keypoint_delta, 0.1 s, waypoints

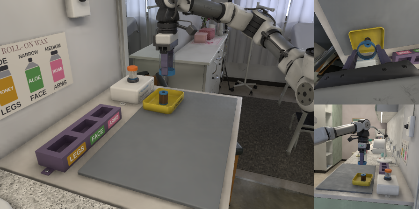R 34 240 780, 1 100 -1, -31 -1 -95, 55. Base. Camera 385, 0 43 90, 100 0 0

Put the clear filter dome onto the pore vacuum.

R459486535494499493500500512 B500499500
